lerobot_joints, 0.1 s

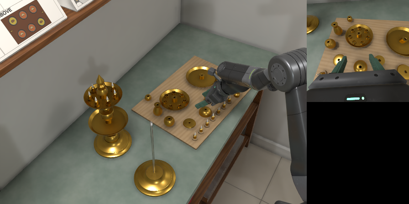R joints 48 46 75 45 35 -72, 525 -452 887, 63 -10 -77, -15 -99 0, 69. Torso joints 411. Base. Camera 346 550 1912, 26 -65 -72, -94 -34 -4
{"j1.pos": 48.2, "j2.pos": 46.0, "j3.pos": 74.7, "j4.pos": 45.2, "j5.pos": 35.3, "j6.pos": -71.7, "grip.pos": 63, "t1.pos": 411.3, "forward.pos": 0.0, "left.pos": 0.0, "turn_left.pos": 0.0}

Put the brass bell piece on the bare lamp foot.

{"j1.pos": 50.4, "j2.pos": 45.7, "j3.pos": 75.1, "j4.pos": 47.1, "j5.pos": 38.2, "j6.pos": -77.0, "grip.pos": 63, "t1.pos": 411.3, "forward.pos": 0.0, "left.pos": -0.1, "turn_left.pos": 0.0}
